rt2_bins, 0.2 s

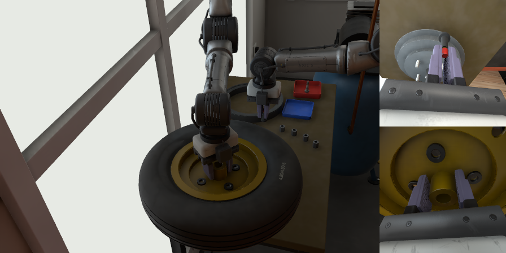R 563 -121 216, 0 0 -100, -71 71 0, 38. L 225 -68 164, 0 0 -100, 0 100 0, 7. Camera 1198 94 837, -74 -32 -59, -33 94 -10

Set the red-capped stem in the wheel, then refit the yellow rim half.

0 128 128 128 128 128 128 254 155 120 127 128 128 128 254
